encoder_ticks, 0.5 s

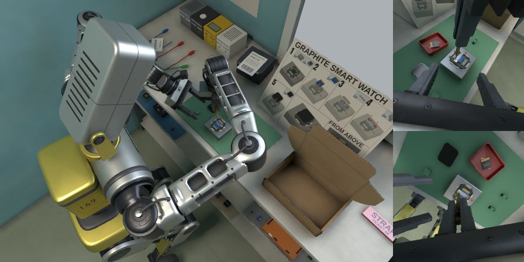R joints 98 4 -92 81 -82 90 -161, 432 51 128, 0 0 -100, 84 -54 0, 8. L joints 96 67 -113 138 -133 30 -140, 386 96 104, 47 -63 -61, -80 -60 0, 70. Torso joints 303. Base. Camera 90 -458 1017, 22 45 -86, 85 -52 -5
3158,2098,1002,2972,1111,3070,218,8,3141,2807,760,3620,532,2385,454,70,303,0,0,2048

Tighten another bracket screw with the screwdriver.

3154,2097,997,2971,1109,3064,281,0,3141,2807,760,3620,533,2385,453,70,303,0,0,2048
